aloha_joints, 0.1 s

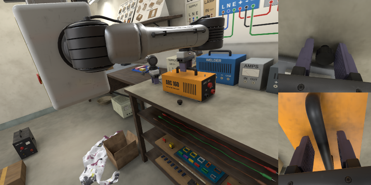R joints 86 12 -91 71 87 -87 -34, 605 -21 161, 0 0 -100, -100 -6 0, 40. L joints 68 39 -83 71 76 -77 16, 611 301 17, 0 -1 -100, 28 96 0, 36. Torso joints 324. Base. Camera -65 -604 395, 46 81 -37, 83 -54 -16
[1.182, 0.683, -1.452, 1.241, 1.329, -1.348, 0.282, 0.38, 1.497, 0.211, -1.588, 1.240, 1.514, -1.521, -0.600, 0.43, 0.324, 0.000, 0.000, 0.000]

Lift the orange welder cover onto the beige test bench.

[1.181, 0.682, -1.452, 1.240, 1.329, -1.348, 0.282, 0.38, 1.487, 0.211, -1.592, 1.237, 1.506, -1.514, -0.602, 0.00, 0.324, 0.000, 0.000, 0.000]
